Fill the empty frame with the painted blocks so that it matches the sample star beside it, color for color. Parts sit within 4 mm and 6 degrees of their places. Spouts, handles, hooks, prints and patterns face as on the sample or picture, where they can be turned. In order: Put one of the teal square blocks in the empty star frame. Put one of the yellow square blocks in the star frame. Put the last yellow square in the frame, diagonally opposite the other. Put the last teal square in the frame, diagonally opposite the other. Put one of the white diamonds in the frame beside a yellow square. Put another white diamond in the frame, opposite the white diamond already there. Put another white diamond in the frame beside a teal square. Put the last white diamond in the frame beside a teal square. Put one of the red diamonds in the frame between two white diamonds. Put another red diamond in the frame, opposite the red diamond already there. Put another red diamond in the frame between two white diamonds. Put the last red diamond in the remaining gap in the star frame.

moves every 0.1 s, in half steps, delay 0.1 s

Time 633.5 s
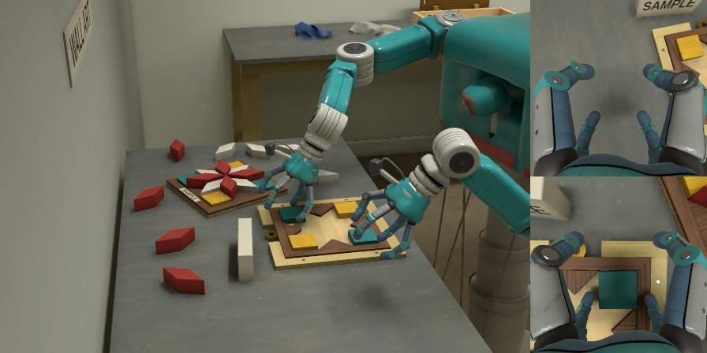C524 R506679601451587492549535580106t500442624i558500623m500562623r443500623e555618673 L547656525436577504451455574075t500545623i544500623m500456623r456500623e637660533

R504476504r496500500
R511468524500498502500m500498501
R520468547500498504500m500496501
R529476573500498504500m500495501
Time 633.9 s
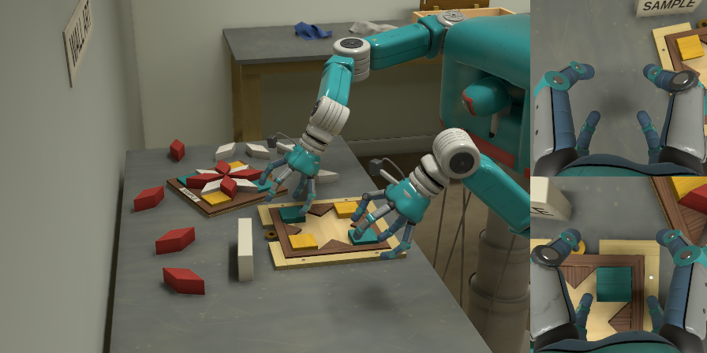C524 R508674606450586491548536580112t500439624i561500623m500564623r439500623e551614681 L547656525436577504451455574075t500545623i544500623m500456623r456500623e637660533

R537484589500498504500
R541490597500498504500
R543494599500498504500
R543498599500498504500
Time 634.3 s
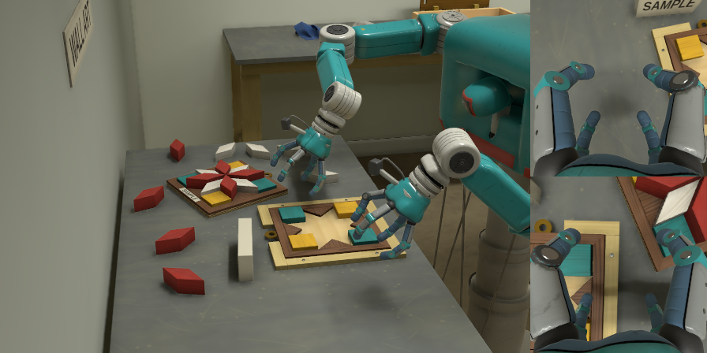C524 R516672626447584490545538581109t500439623i561500623m500561623r439500623e545611702 L547656525436577504451455574075t500545623i544500623m500456623r456500623e637660533

R541500599500498504500
R539500593500498504500
R537504585500498502500
R532506571500498502500e508492566
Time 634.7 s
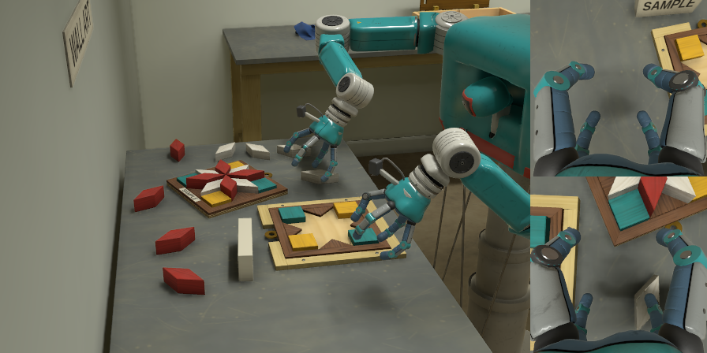C524 R525673646445583489543539581109t500439623i561500623m500561623r439500623e545610722 L547656525436577504451455574075t500545623i544500623m500456623r456500623e637660533

R526508555500498502500
R517510535
R509512520
R504506508500500500500
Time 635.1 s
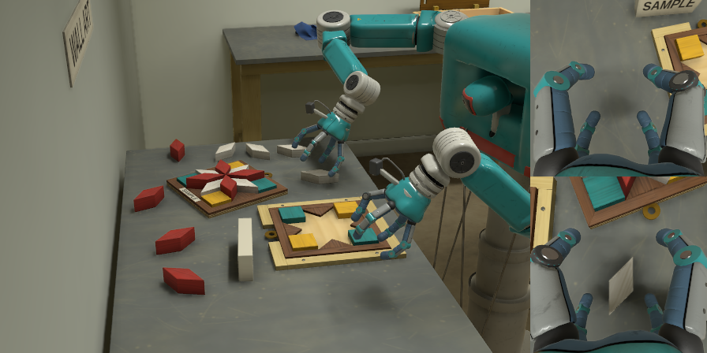C524 R528675655445582488542540582109t500439623i561500623m500561623r439500623e546610730 L547656525436577504451455574075t500545623i544500623m500456623r456500623e637659533

hold
hold
hold
R500500500t500508500i492500500m500492500r508500500
R500504500500500502500t500511500i488500500m500488500r511500500
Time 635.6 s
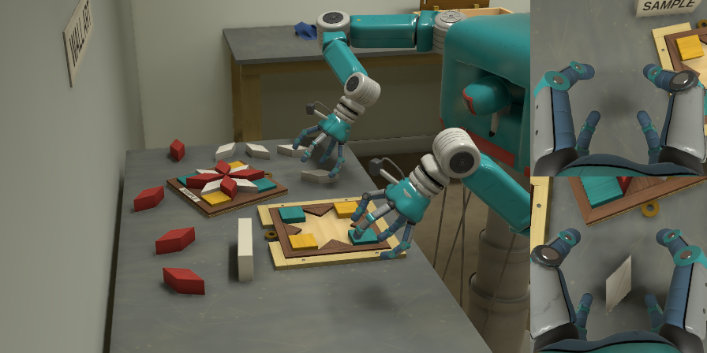C524 R528676655445582488542540582106t500440624i559500623m500559623r440500623e546610730 L547656525436577504451455574075t500545623i544500623m500456623r456500623e637659533

R500510502t500510500i489500500m500488500r511500500
R502512502t500507500i490500500m500490500r510500500
R502516500t500504500i495500500m500495500r505500500
R502518500t500504500i496500500m500496500r504500500
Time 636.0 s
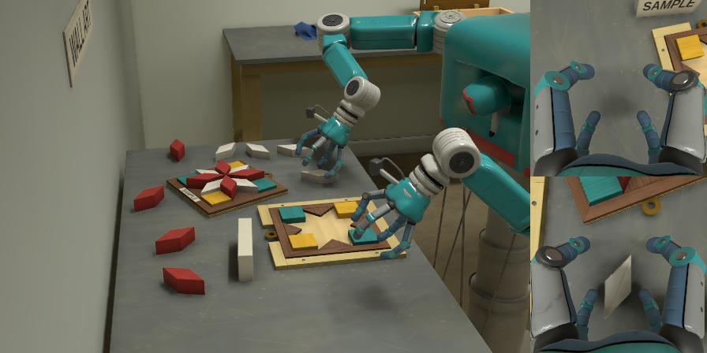C524 R528679655444582489541540582082t500451624i547500623m500547623r453500623e547612729 L547656525436577504451455574075t500545623i544500623m500456623r456500623e637659533

R500514500t500498500i493500500m500493500r506500500
R500506500t500510499i477500496m500477496r524500496
R502500500t500503500i501500500m500501500r501500500
Ri506500500m500506500r495500500
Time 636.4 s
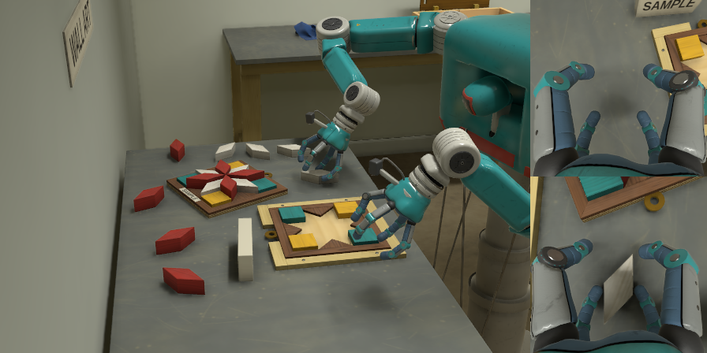C524 R528681655444582488541540582064t500458623i534500622m500535622r465500622e547614729 L547656525436577504451455574075t500545623i544500623m500456623r456500623e637659533

R502498502m500512501r488500501
Rm500506500r494500500
Rm500502500r498500500
hold
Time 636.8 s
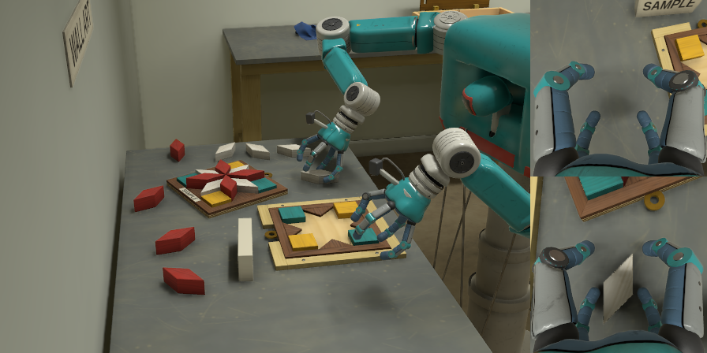C524 R528682655444582488541540582076t500456624i544500623m500545623r455500623e547614729 L547656525436577504451455574075t500545623i544500623m500456623r456500623e637659533

Rm500488500r512500500
hold
hold
hold
Rm500497500
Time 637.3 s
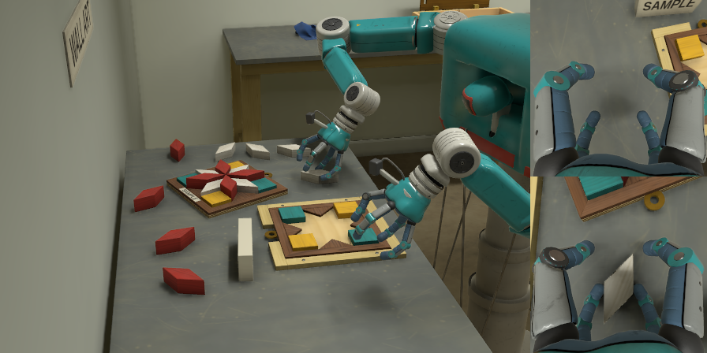C524 R528682655444582488541540582066t500456624i544500623m500535623r465500623e547614729 L547656525436577504451455574075t500545623i544500623m500456623r456500623e637659533

Rm500496500r504500499
Rm500495500r505500500
Rm500494499r506500499
Rm500493499r507500499
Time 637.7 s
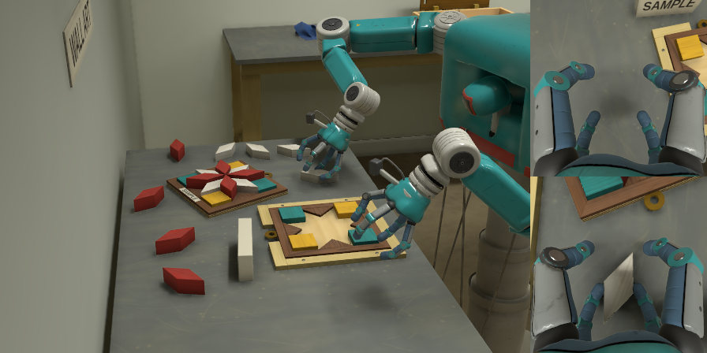C524 R528682655444582488541540582065t500456624i544500623m500534624r466500624e547614729 L547656525436577504451455574075t500545623i544500623m500456623r456500623e637659533

hold
Rm500493498r507500498
hold
hold
R502486498498498500500
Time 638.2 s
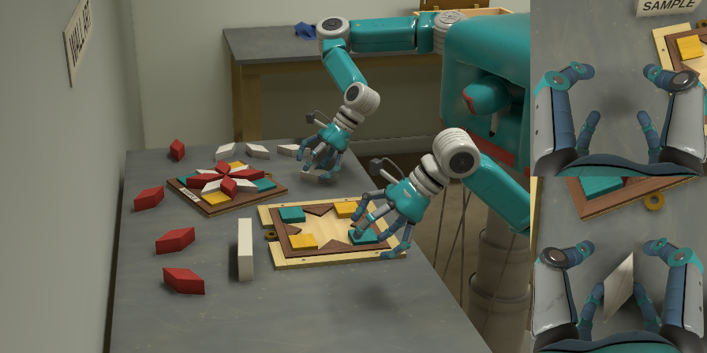C524 R528682655444582488541540582064t500456624i544500623m500533623r467500623e547614729 L547656525436577504451455574075t500545623i544500623m500456623r456500623e637659533

R502476494498496500500
R497466478500490500500
R495462458500486500500
R492464432500480500500e491476456
